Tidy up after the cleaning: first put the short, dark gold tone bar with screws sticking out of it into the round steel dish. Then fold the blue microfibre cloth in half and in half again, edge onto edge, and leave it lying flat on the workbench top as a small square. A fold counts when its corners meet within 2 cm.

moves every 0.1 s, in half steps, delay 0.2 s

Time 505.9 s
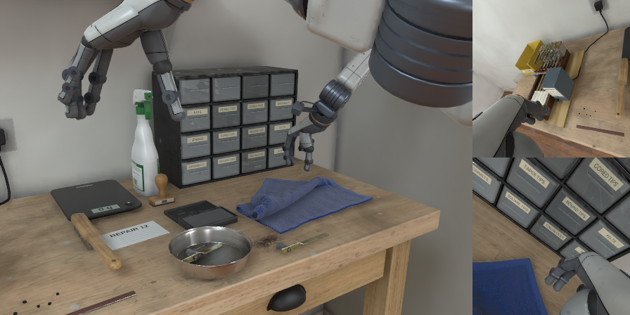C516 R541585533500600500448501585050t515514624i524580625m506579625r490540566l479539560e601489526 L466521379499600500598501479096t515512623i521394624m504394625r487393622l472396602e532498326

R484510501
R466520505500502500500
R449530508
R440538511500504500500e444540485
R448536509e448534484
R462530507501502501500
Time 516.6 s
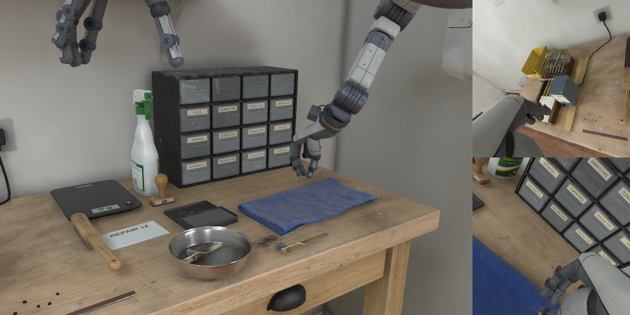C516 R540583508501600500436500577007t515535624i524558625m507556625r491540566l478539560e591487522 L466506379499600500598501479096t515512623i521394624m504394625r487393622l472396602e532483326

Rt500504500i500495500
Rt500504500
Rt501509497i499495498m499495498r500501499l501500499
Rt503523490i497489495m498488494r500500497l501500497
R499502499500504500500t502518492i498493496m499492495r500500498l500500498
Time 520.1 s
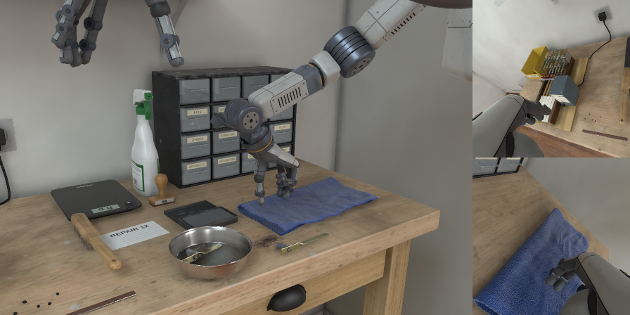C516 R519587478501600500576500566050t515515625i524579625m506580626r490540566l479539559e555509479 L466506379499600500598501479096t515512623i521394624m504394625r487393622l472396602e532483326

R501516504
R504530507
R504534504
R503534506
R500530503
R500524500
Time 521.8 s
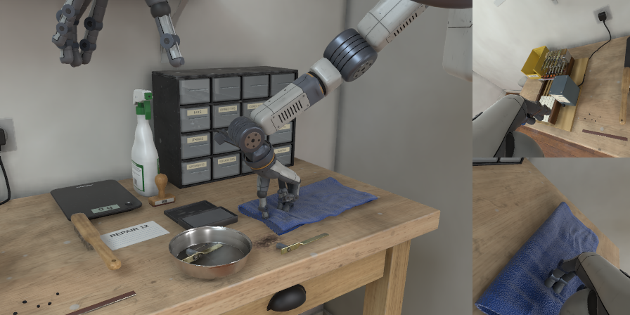C516 R520597481500600500575500566039t515520625i524575625m506575625r490540566l479539559e554511473 L466506379499600500598501479096t515512623i521394624m504394625r487393622l472396602e532483326

R506504503t500506500i500495500m500495500
R506504503t500506499i500495500m500495500
R507504504t501507499i500495500m500495500
R507504504i500494500m500495500e503498511
R507504504i500495500m500495500e501498510
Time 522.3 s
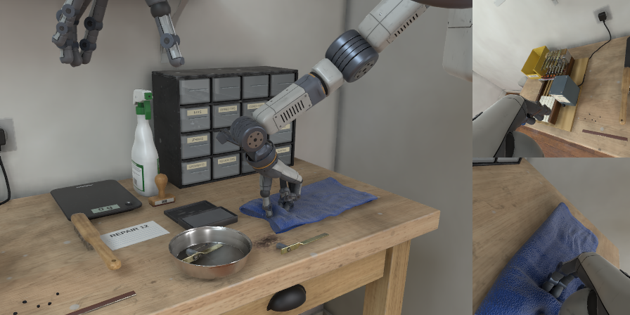C516 R522597482500600500576500565027t514526625i524568626m506568625r490540566l479539559e556511475 L466505379499600500598501479096t515512623i521394624m504394625r487393622l472396602e532483326

R507504504t500503500i500494500m500495500
R506504503t500503500i500494500m500495500
R506504503t500504500i500494500m500495500
R507504504t500505500i500494500m500495500
R507504504t500505500i500493500m500495500
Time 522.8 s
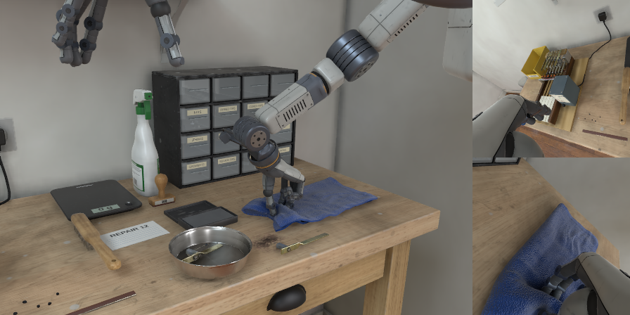C516 R523597483500600500576499565014t515531624i524560626m506561625r490540566l479539559e557511478 L466505379499600500598501479096t515512623i521394624m504394625r487393622l472396602e532483326

R506504503i500493500m500495500
Rt500502499i500492498m500494499
R503506503i500493498m500494500
Ri500497499m500494499
Rm500494500
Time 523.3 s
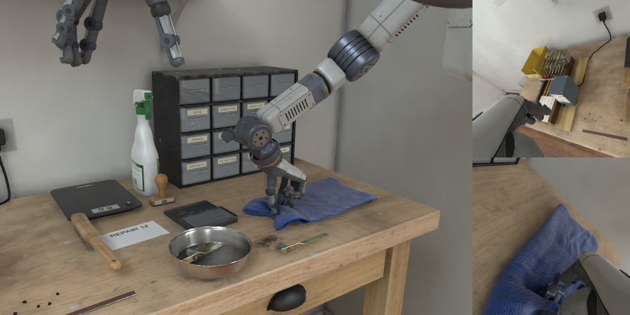C516 R524597484500600500576500565009t515530626i524553627m507556626r490540566l479539559e558511479 L466506379499600500598501479096t515512623i521394624m504394625r487393622l472396602e532483326

Rt501513497i498495498m499495497
Rt503529490i495487494m498488493r500501498l500500498
Rt505543480i493481490m497482488r500500497
Rt506546477i493480489m498481487l501500497
Ri494480489m498482488r500500497
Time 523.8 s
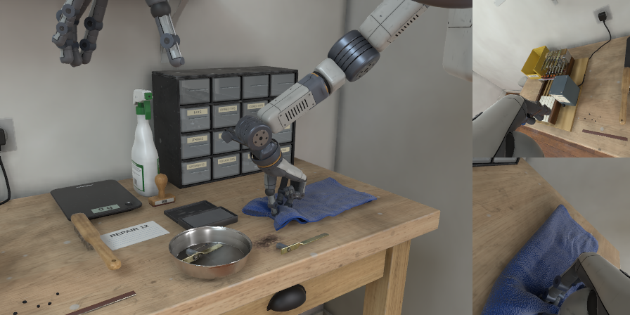C516 R524597484500600500576500565005t514529625i522547625m506551625r490540565l479539558e558511479 L466506379499600500598501479096t515512623i521394624m504394625r487393622l472396602e532483326

R503502500r500500497l501501498
R504490501l500500498
R508472506t506544478m498481488r500500497l500500498
R513454510500502500500l500500498
R518442513r500501497l500501498
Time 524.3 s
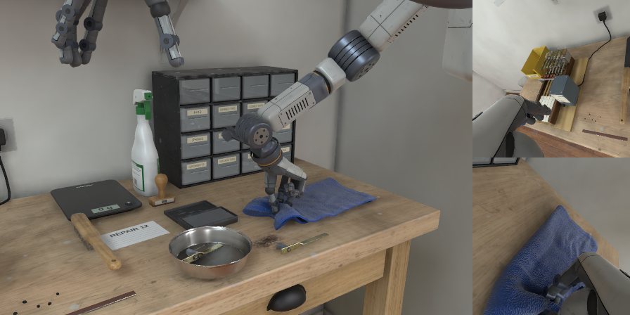C516 R524595484500600500576500565004t514531624i524548625m506550625r491540561l479540555e558511481 L466506379499600500598501479096t515512623i521394624m504394625r487393622l472396602e532483326

R525442520500502500500t506544478l500501498
R531448526500504500500l500501498
R536454529500506500500r499501498
R542458532501506499500l500501499
R545468534500506497500r499501499e548494537
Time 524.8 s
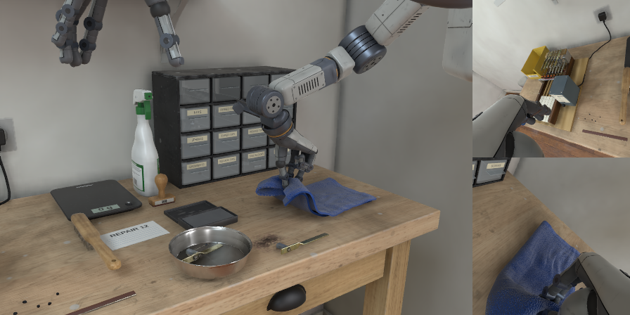C516 R531581489499600500578501563003t514531625i524548625m506551625r491541557l479541552e566509495 L466506379499600500598501479096t515512623i521394624m504394625r487393622l472396602e532483326

R548476537499508499500r500502499e555498530
R550488540500508500500e556496529
R550498540500508500500e552494527
R550510540501508499500
R548522537501506499500
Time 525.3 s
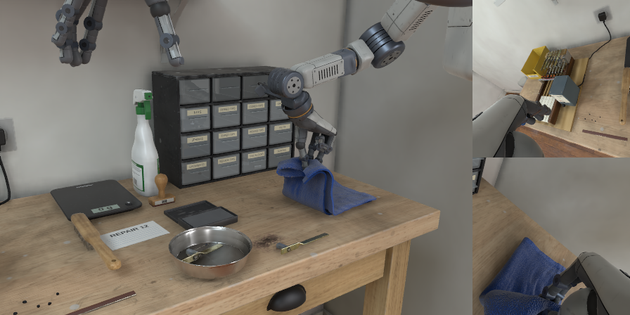C516 R542574498500600500581500558003t514531625i524548625m506551625r490543556l478542551e580506506 L466505379499600500598501479096t515512623i521394624m504394625r487393622l472396602e532482326

R542538532500506500500
R532548524
R522548517500502500500
R511542509500502500500
R504524501
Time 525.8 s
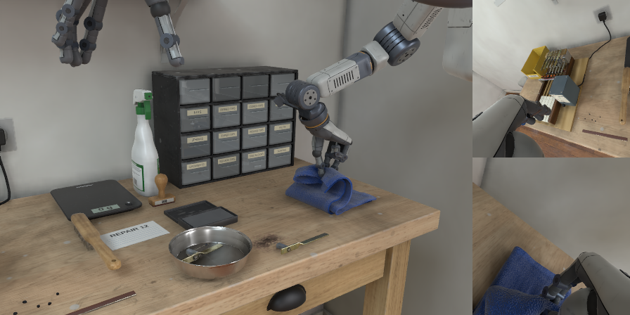C516 R555583508500600500585500553003t514531624i524548625m506551625r490543556l478542551e590505510 L466505379499600500598501479096t515512623i521394624m504394625r487393622l472396602e532482326

hold
hold
R500500500
R503506500
R507518501
R511526503
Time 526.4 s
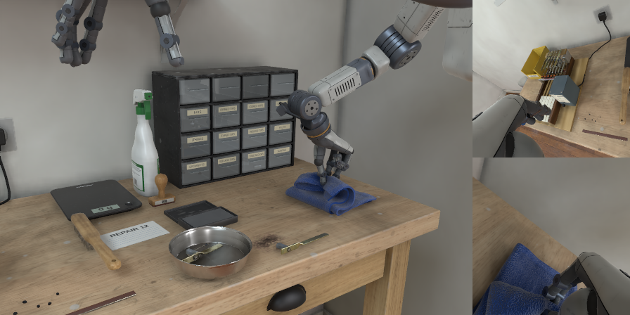C516 R556587508500600500585500553003t514531624i524548625m506551625r490543556l478542551e590507509 L466505379499600500598501479096t515512623i521394624m504394625r487393622l472396602e532482326

R511528503
R508522503
hold
hold
hold
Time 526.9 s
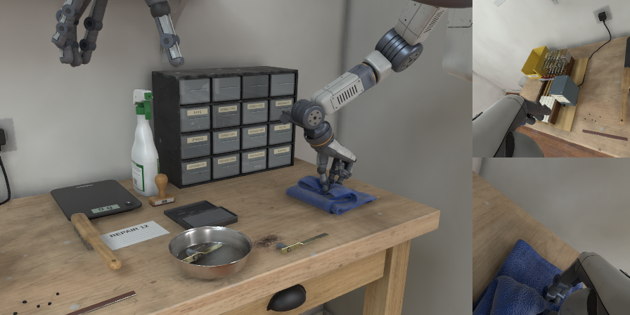C516 R558593509500600500585500553003t514531624i524548625m506551625r490543556l478542551e591509507 L466506379499600500598501479096t515512623i521394624m504394625r487393622l472396602e532482326

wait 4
R504502501
R507502504t506538482i494485492m499485490r500499501l500500501
R511500506t503519493i499500498m500500496r500500503l501499504
R511500506t502500499i500515500m500514499r500499506l501498507
R510502507t501494500i500518501m501517500r500498506l500499504
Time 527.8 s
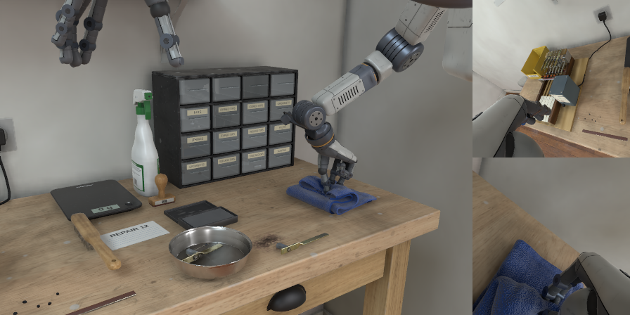C516 R559593509500600500585500553003t514531624i524548625m506551625r490543556l478542551e591509507 L466506379499600500598501479096t515512623i521394624m504394625r487393622l472396602e532482326

R508502506t501491501i500518500m500515501r500499504
R504500504t501491501i498511500m500508501l500500502
Ri499503500m500501501r500500502l500500502
Rt501495500i499499500
Rt501497500i500498500m500498500r500500502l500500501
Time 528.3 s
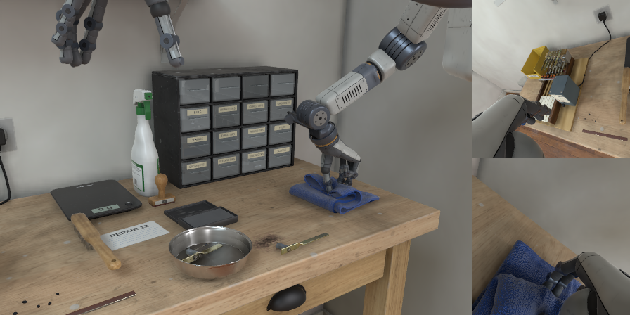C516 R562593511500600500585500553029t514526624i524570625m506570625r490541563l478540557e593508508 L466506379499600500598501479096t515512623i521394624m504394625r487393622l472396602e532482326

Rr500500502
R500496500i500499500r500499501l501499501
R500482500t501500501r500499501
R500468500
R500462500t500502500
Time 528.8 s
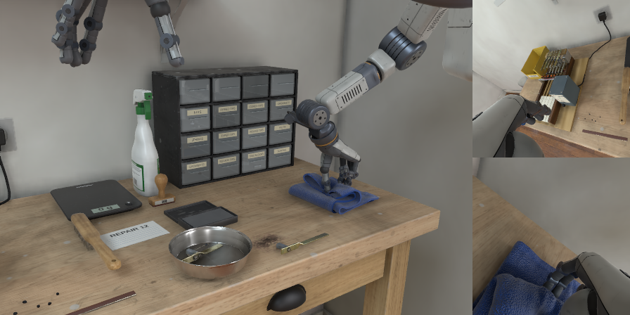C516 R561593511500600500585500553031t515523624i524569625m506568625r490541565l478540559e593507509 L466506379499600500598501479096t515512623i521394624m504394625r487393622l472396602e532482326

R500466500
R500480500t499502500
hold
hold
hold
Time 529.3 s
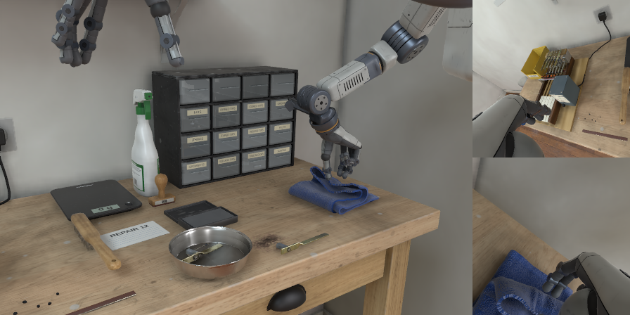C516 R561585511500600500585500553029t516524624i524568625m506568625r490540566l479539560e595504512 L466506379499600500598501479096t515512623i521394624m504394625r487393622l472396602e532482326

hold
hold
R511498511500492500500e506486511
R522496523500484500500
R528496529500482500500
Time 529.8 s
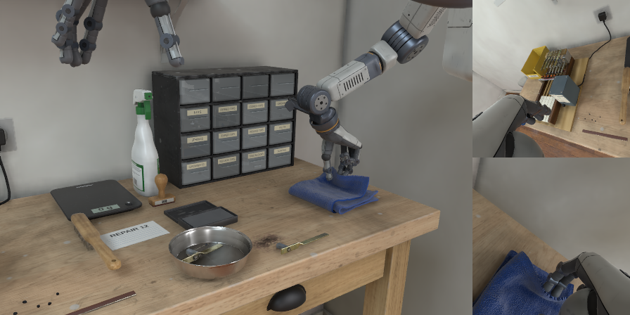C516 R561585511500600500585500553028t515525625i524568625m506568625r490540566l479539560e595504512 L466506379499600500598501479096t515512623i521394624m504394625r487393622l472396602e532482326

R529496530500482500500
R528494529500482500500
R524496524500482500500
R514498514
hold
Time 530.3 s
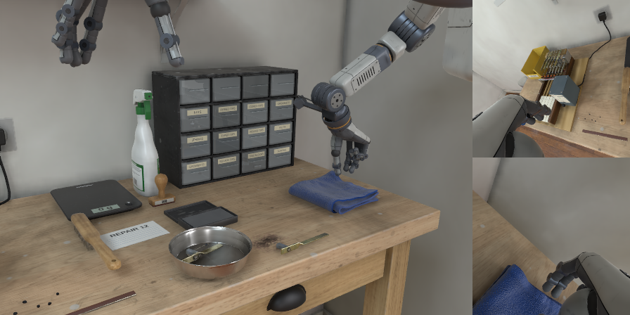C516 R568583518500600500575500566028t515525625i524568625m506568625r490540566l479539560e601497517 L466506379499600500598501479096t515512623i521394624m504394625r487393622l472396602e532482326

hold
R488502517500498500500t500506500i500495500m500495500
R477504537500494500500
R470506549500492500500t500506500i500495500m500495500
R465510553500492500500t500506500i500495500m500495500
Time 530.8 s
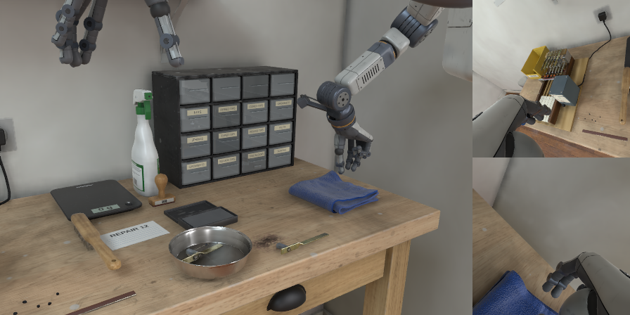C516 R569583521500600500572500570026t515526625i524567625m506567625r490540566l479539560e602495518 L466506379499600500598501479096t515512623i521394624m504394625r487393622l472396602e532482326

R473518538500492500500t500505500i500495500m500495500
R484524521t500506500i500495500m500495500
R494528508t500506500i500494500m500495500
R499530504t500506500i500494500m500495500
R500530500t500506500i500494500m500495500
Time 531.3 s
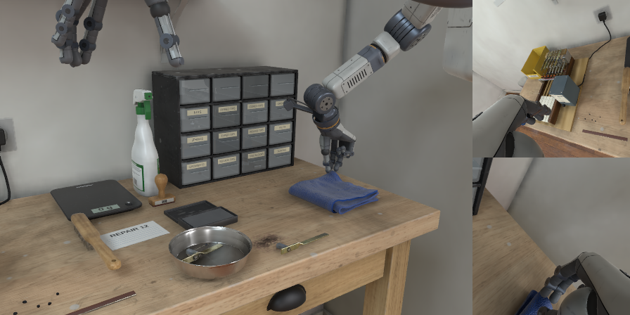C516 R562587532500600499567500574009t515535625i524559626m506559625r490540566l479539560e598498517 L466506379499600500598501479096t515512623i521394624m504394625r487393622l472396602e532482326

R501526499t500507500i500494500m500494500
R501516499i500494499m500494500
Rt500505499i500494498m500494499
Rt501511496i498493497m500494497
Rt503527489i495487495m499488493r500500498l500500498
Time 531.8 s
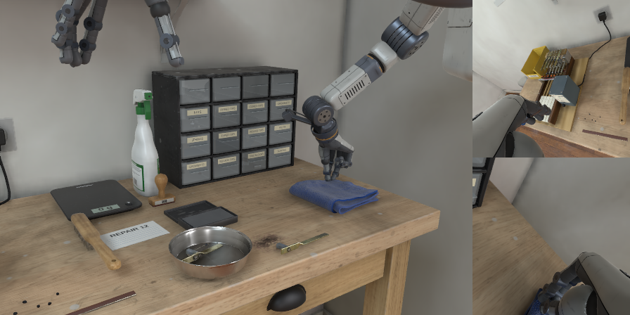C516 R562594532500600500567500574000t515542626i524552626m506552626r490540566l479539560e596502514 L466506379499600500598501479096t515512623i521394624m504394625r487393622l472396602e532482326

Rt505540478i493482491m498482488r500500497
R500496500t506543475i493479489m498481487l501500497
R500476500r500500497
R501458499t506536478m499484490r500500497l501501497
R504452493500496500500r500500497
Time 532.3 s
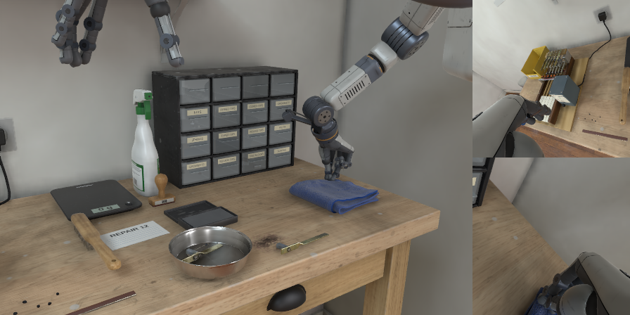C516 R562594532500600500567500574000t515551623i524549625m505546623r490540564l479539557e596502514 L466506379499600500598501479096t515512623i521394624m504394625r487393622l472396602e532482326

R506456489500490500500r500500497l500500498
R509472483500480500500m498484489r500500497l500500498e514470517
R513488479500470500500t505535478m498485490l500500498
R514494472500464500500t500489502i499502500m501511505r499502500l500501500
R517496469500464500500r499501503l500500503
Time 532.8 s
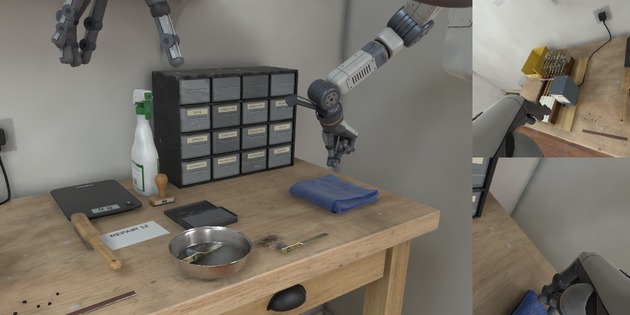C516 R563583531500600500563500578000t516554622i525549625m505540621r491540560l479540554e600494519 L466506379499600500598501479096t515512623i521394624m504394625r487393622l472396602e532482326

R517496469500464500500r500500505l500499504
R517496469500464500500t501509495i497491497m499502502r500501500l501500500
R516496468500464500500t501512493i497490496m499500501r500501497l501501498
R516494468500464500500t500505497i499494498m499504503r500500497l501501498
R517496469500466500500t499496501i500499500m500507505r500501497l500500498
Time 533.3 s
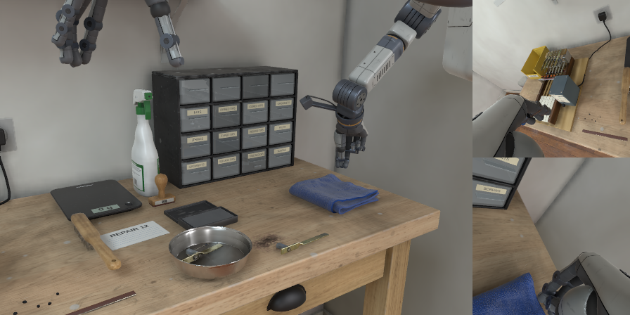C516 R568582522500600500531500595000t515552621i525550625m505541620r490541562l479540556e605490521 L466506379499600500598501479096t515512623i521394624m504394625r487393622l472396602e532482326

R519496468499464501500t499493502i500501501m500508505r500501497l500500498
R517496469499464501500t498493501i500501500m500508505r500501499l500501499
R517496469500466500500t497492502i500501500m499509505r500500502l500500502
R516496470500466500500t497493501i500501500m499509505r500499504l500499503
R514496475500470500500t497495501i501501500m499509505
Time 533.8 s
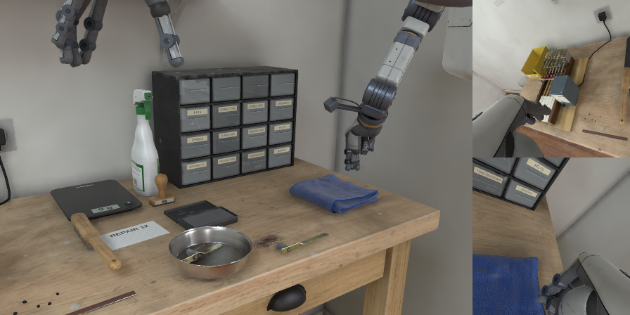C516 R572581514500600500500500600000t516552620i526550626m505540620r490542557l479541552e609487522 L466506379499600500598501479096t515512623i521394624m504394625r487393622l472396602e532482326

R510498482500480500500t497495501
R506498489500486500500t496495501
Rt496494501i501502501m498509506
R501500499
Rt495494501i502503501
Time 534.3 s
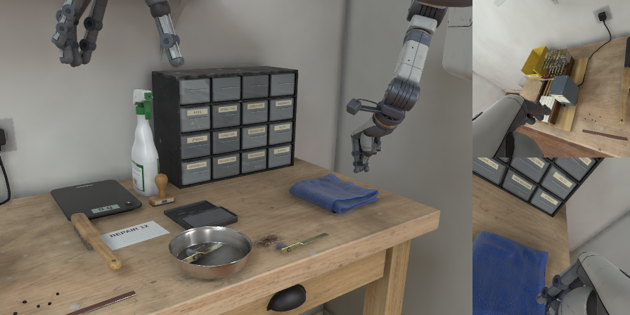C516 R576580507500600500473500596000t515550620i526549625m505539620r490541561l478540555e611485522 L466506379499600500598501479096t515512623i521394624m504394625r487393622l472396602e532482326

hold
R503504500t495494501
R510518502m498510506
R518534502
R520542500
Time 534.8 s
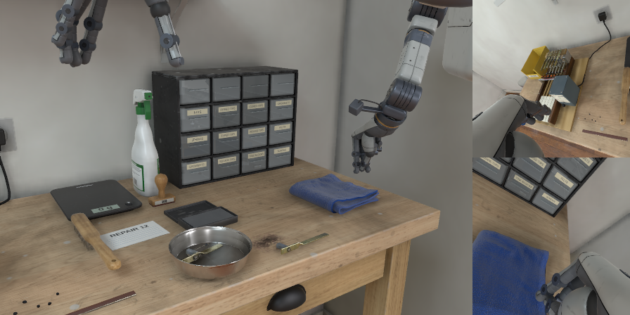C516 R577580507500600500473500596000t516550619i528552626m505539620r490541561l478540555e611485522 L466506379499600500598501479096t515512623i521394624m504394625r487393622l472396602e532482326

R518542502
R511538500e494522491
R506530500m497510506
R500526500
R501522499t495494501
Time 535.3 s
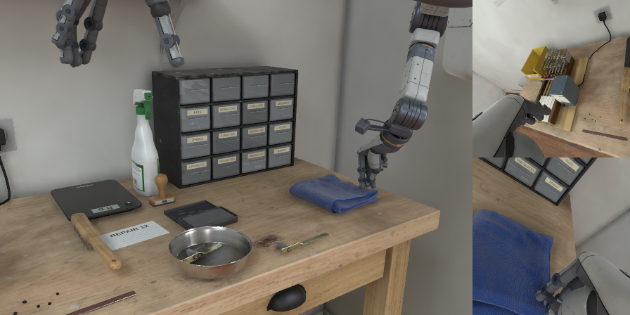C516 R581591507500600500473500596000t516550619i528552626m505539620r490541561l478540555e611491519 L466506379499600500598501479096t515512623i521394624m504394625r487393622l472396602e532482326

R500512500t497508498i497491497m499500501
R500504500t501523491i493484494m499490495r500500499
Rt503534483i491479490m499485490r500501498l500501498
Rt503532482i492483491m498484488r500500497l501501498
Rt501531481m495485489r500501497l501501498
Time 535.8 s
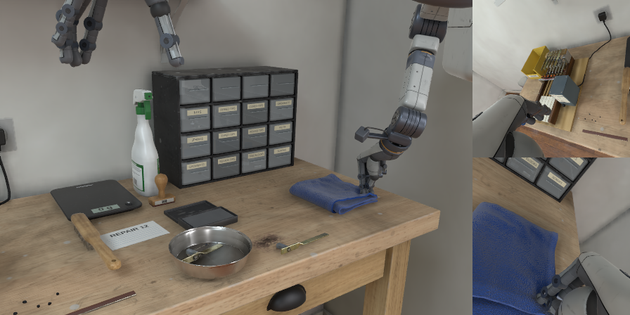C516 R581595507500600500473500596000t515552619i527547625m504546625r490541561l478540555e611494517 L466505379499600500598501479096t515512623i521394624m504394625r487393622l472396602e532482326

R500498500t503531481i493479490m497489493l500501498
R500482500i494479489r499501498
R500464500r499501498l500501498
R492450497t505531480i493478489m498490494
R484444496t505532480i492479488
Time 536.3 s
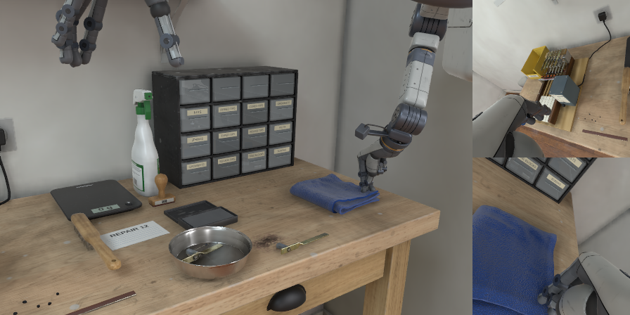C516 R581592507500600500473500596000t515555621i524549625m505540620r490542557l478542552e611493518 L466506379499600500598501479096t515512623i521394624m504394625r487393622l472396602e532482326

R480452494
R482464493i492479489
R490480496t499487503i499503501m501510505r500499504l501498503
Rr500498506l501498505
Ri499501500r500498507l501498506
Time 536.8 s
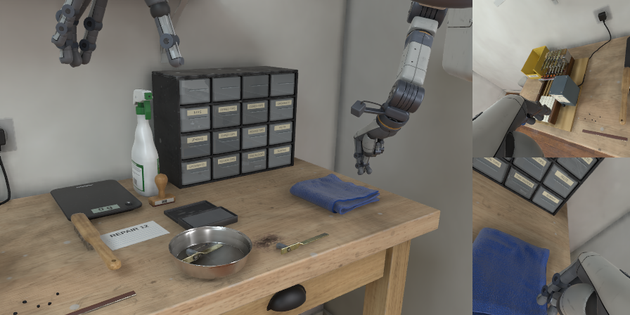C516 R577580505500600500473500596000t516556621i525549625m505541621r490543556l478542551e611486522 L466506379499600500598501479096t515512623i521394624m504394625r487393622l472396602e532482326

Rt499501498i498494498m500504502r500500502l500500502
Rt499503497i498493498m499503502r500501497l500500498
Rt498499499i499496499m499505503r500500497
Rt498492502i501500500m499508505r500501497l501501498
Rt498492502i501501500m499509506r500501498l500501498
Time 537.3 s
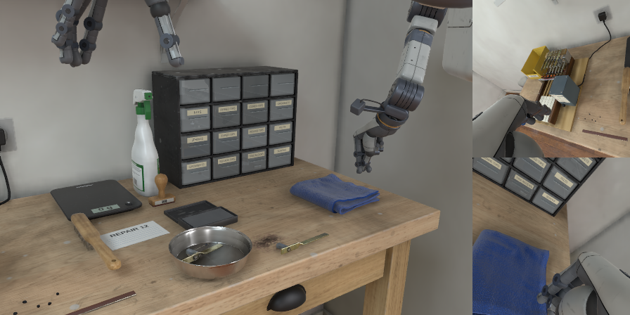C516 R577579506500600500473500596000t515554620i525550626m505541620r490541561l478540555e611486522 L466506379499600500598501479096t515512623i521394624m504394625r487393622l472396602e532482326

Ri501501500r500501500l500501500
R493500490500498500500t497490502i502504501m499511506r500500501
R482502476500496500500t496479503i503513503m498520507r500500503l500500502
R467502457500494500500t496468503i502524503m498528507r500498506l501498504
R455502440500492500500t495465503i502526503m497533507l500499503
R449504427500490500500t498478501m500521502r500499504
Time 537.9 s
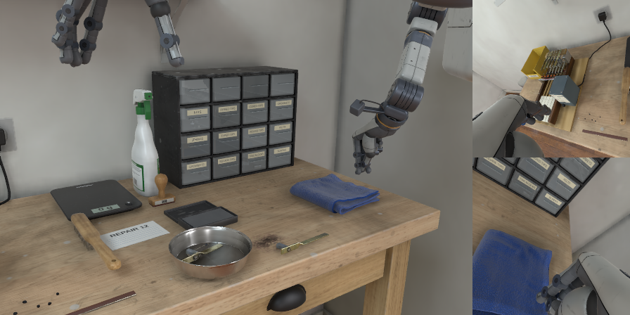C516 R575580503500600500471500596000t516551618i526550626m505540619r490542560l478541554e610488521 L466506379499600500598501479096t515512623i521394624m504394625r487393622l472396602e532482326

R442504420500488500500i500509499m501511500r500500502l500500502e465566461
R440504419500486500500t502498501i498506497m502505499e458564457
R439504417500486500500i498504497m502502499r500500501e458562451
R440504419500488500500t501500501i498503498l501500501e455558446
R440504416500488500500t501500501i499501499m501500500e451552441
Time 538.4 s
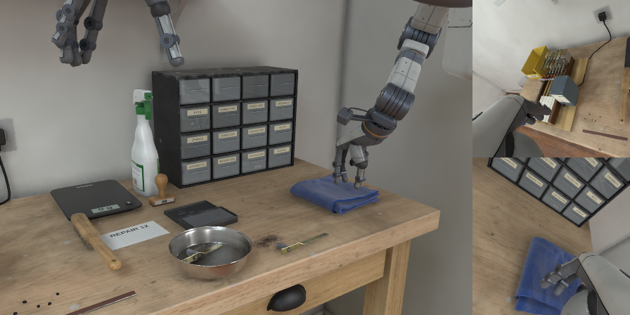C516 R561581483500600500462500592042t512517622i527573628m504575626r490540566l478540558e603504512 L466506379499600500598501479096t515512623i521394624m504394625r487393622l472396602e532482326

R442504417500488500500
R439504417499488501500
R436506420499488501500t501501501
R430510426500492500500i499500500m501500500
R430512434500496500500e440516433
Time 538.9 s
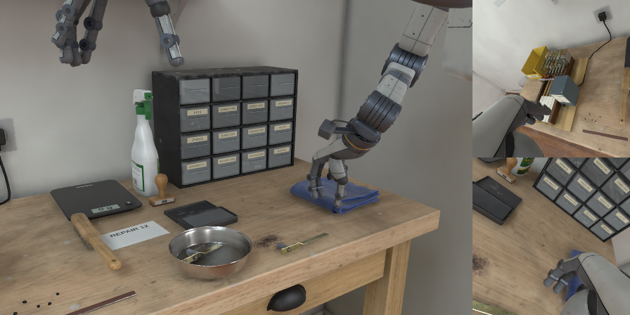C516 R544582461500600500452500588043t514517623i525576626m505576626r490540566l479540559e590518495 L466505379499600500598501479096t515512623i521394624m504394625r487393622l472396602e532482326

R431514444
R442512458
R459508470
R478506483
R490502493
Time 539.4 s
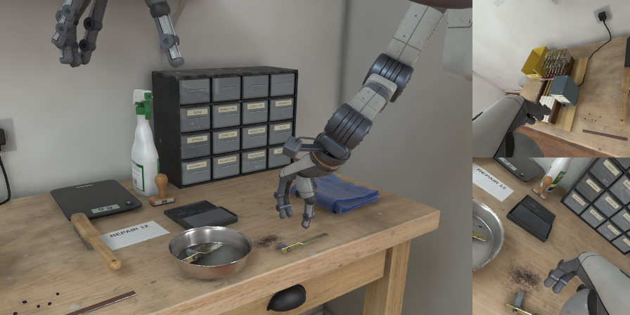C516 R526585444501600500448500586042t514518624i524576626m506576626r490540566l479540559e576522477 L466506379499600500598501479096t515512623i521394624m504394625r487393622l472396602e532483326

hold
hold
hold
hold
R500512500500496500500
R499524501500490500500
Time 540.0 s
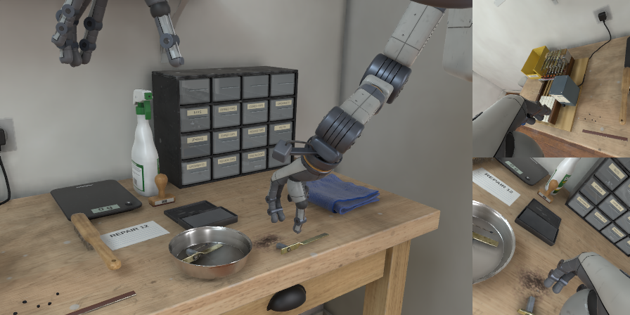C516 R523586442500600500448500586042t515518624i524576626m506576626r490540566l479540559e574522474 L466506379499600500598501479096t515512623i521394624m504394625r487393622l472396602e532483326

R499528501500488500500
R499530501500490500500
R500528500500492500500
R500526500
R500526500
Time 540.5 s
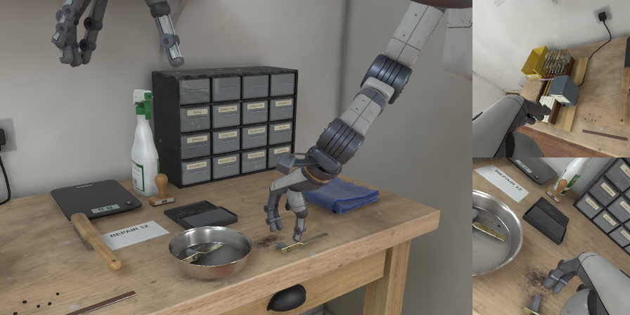C516 R523592442500600500442500582042t515518624i524576626m506576626r490540566l479540559e574522474 L466506379499600500598501479096t515512623i521394624m504394625r487393622l472396602e532483326

R500522500
R501512499
R501504499
hold
hold
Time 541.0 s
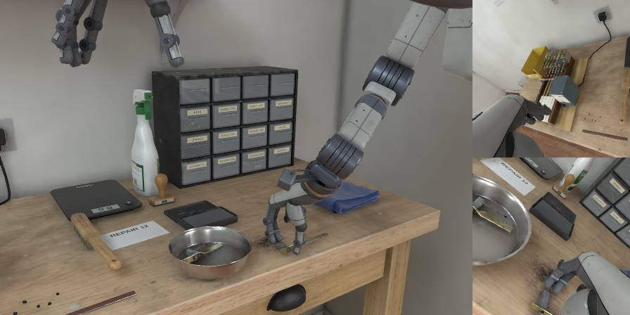C516 R523597442500600500441500580042t515518624i524576626m506576626r490540566l479540559e575523472 L466506379499600500598501479096t515512623i521394624m504394625r487393622l472396602e532483326

Rt500505500i500493500m500494500
hold
Ri500493500m500494500
Rt500504500i500493499m500494500
Rt500504500i500493499m500494500
Rt500499500i500498500m500494500
